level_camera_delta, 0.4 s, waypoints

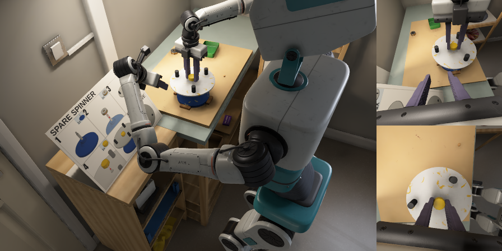R -23 800 1007, 0 100 0, 81 0 -58, 33. L -156 754 907, 28 77 58, 90 0 -44, 50. Base. Camera 1783, -4 74 67, 100 5 0

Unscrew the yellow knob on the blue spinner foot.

R501500499500398500485 L500500500500500500500 B500500500
